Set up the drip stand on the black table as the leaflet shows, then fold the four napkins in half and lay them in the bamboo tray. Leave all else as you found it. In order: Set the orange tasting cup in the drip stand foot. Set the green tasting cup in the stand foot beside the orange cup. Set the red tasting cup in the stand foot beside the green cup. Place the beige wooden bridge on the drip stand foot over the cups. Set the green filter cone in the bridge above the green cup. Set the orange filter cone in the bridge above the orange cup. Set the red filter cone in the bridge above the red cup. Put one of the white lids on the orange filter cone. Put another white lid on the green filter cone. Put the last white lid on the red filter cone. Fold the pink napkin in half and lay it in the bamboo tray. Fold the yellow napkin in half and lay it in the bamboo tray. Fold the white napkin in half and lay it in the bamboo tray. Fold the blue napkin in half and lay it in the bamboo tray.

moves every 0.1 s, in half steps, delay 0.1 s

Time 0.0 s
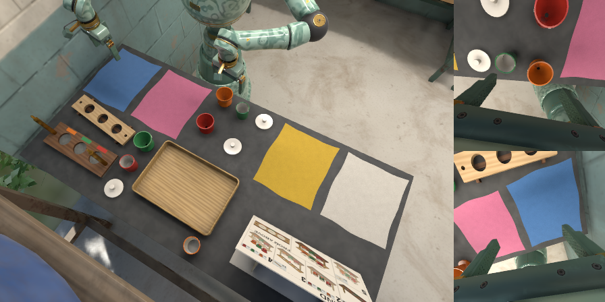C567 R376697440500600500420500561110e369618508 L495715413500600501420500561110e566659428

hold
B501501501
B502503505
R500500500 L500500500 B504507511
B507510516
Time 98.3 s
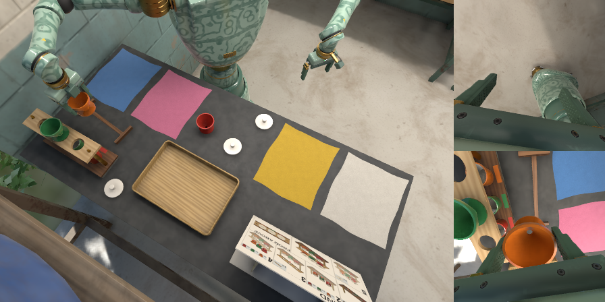C567 R356700382501600500546499589076e353648455 L590740444500600501407500464110e619673510

R408498504500506502500
R408500498
R410502490
R413502485e504504462
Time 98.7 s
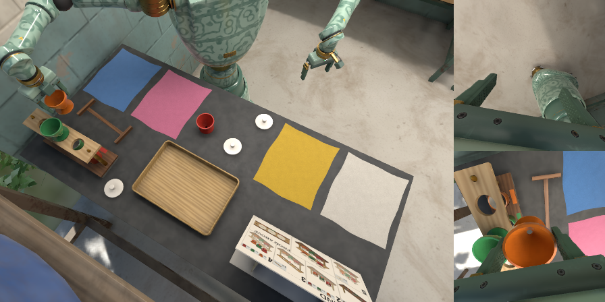C567 R336700383501600500549499587076e354646451 L590740444500600501407500464110e619673510

R429502487e504508460
R449502488
R471502487
R485502483
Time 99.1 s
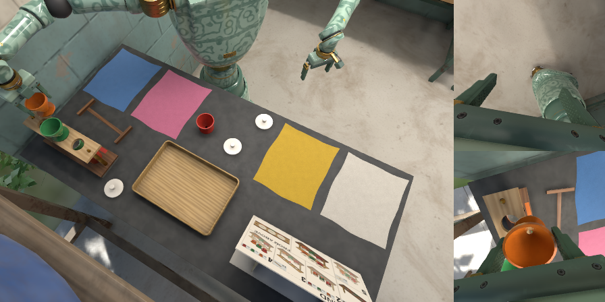C567 R321701380501600500549499587076e355647444 L590740444500600501407500464110e619673510

R487504478
R485508475
R483512473
R485516475
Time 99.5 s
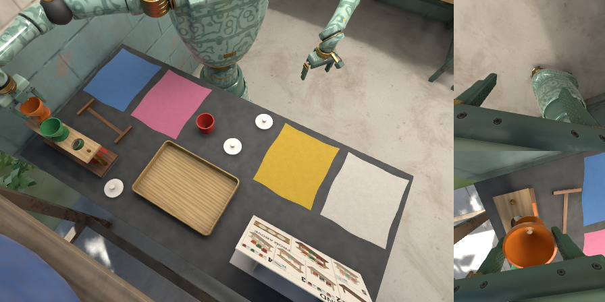C567 R318703375500600500549499587076e357649435 L590740444500600501407500464110e619673510

R489516482
R494512490
R498506496498500500500
hold
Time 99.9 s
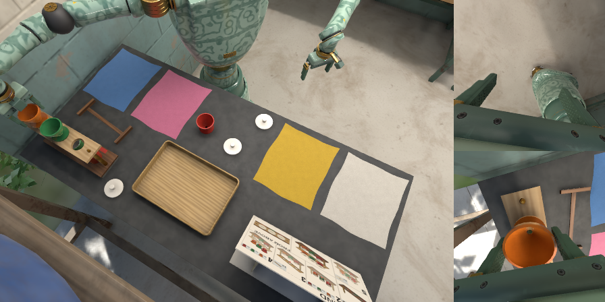C567 R316706371500600500549500587076e358650430 L590740444500600501407500464110e619673510

hold
hold
R500500500
R500506500
R502510502
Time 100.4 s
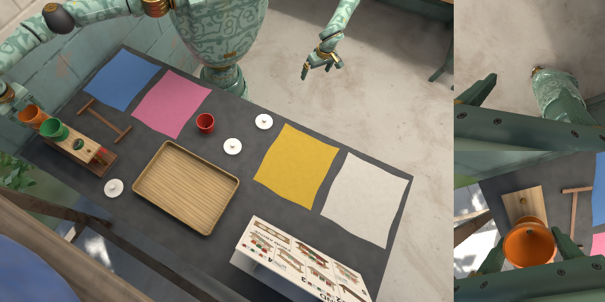C567 R316707371500600500549500587076e358650430 L590740444500600501407500464110e619673510

R502508502500498500500
R500506502
R500506500
R500506500
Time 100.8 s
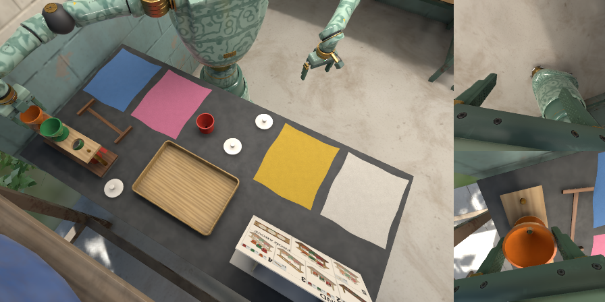C567 R316709372500600500548500588076e358651431 L590740444500600501407500464110e619673510

R500506500
R500506502
R500498500
hold
